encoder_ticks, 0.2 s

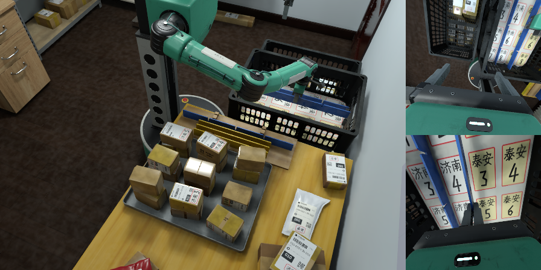R joints 79 10 -101 73 -97 75 -115, 631 14 749, -1 -1 -100, 0 -100 1, 4. L joints 83 59 -60 122 99 -112 64, 465 285 1045, 0 0 -100, -1 -100 0, 110. Torso joints 575. Base. Camera 641 -1207 1916, -24 57 -79, 92 38 0
2950,2162,904,2878,950,2907,740,4,2987,2715,1362,3435,3173,775,2771,110,575,0,0,2048

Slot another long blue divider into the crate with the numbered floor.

2936,2157,898,2865,941,2895,738,0,2987,2715,1362,3436,3173,775,2771,110,575,0,0,2048
